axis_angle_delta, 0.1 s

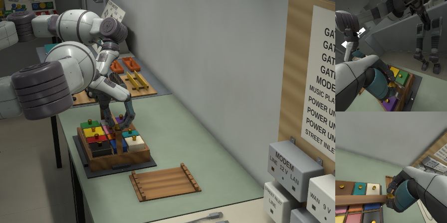R 674 -134 1022, 0 2 -100, 87 -48 -1, 17, tips 22 39 153, 34 76 154, 9 77 154. L 677 127 1021, 1 -2 -100, 56 83 -1, 17, tips 22 -39 153, 34 -76 154, 9 -77 154. Base. Camera 363 -1605 1708, 29 87 -40, 95 -32 -2

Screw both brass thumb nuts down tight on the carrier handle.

right position: 0.1 0.0 0.0; rotation: -0.06 0.01 -1.00 27.1; gripper: 0.1; thumb: 0.1 0.4 0.0; index: 0.0 -0.1 0.0; middle: 0.0 -0.2 0.0
left position: 0.0 -0.2 -0.1; rotation: 0.04 0.01 -1.00 27.3; gripper: 0.2; thumb: 0.0 -0.7 -0.2; index: 0.0 0.1 0.0; middle: 0.0 0.2 -0.1
base: 0.0 0.0 0.0
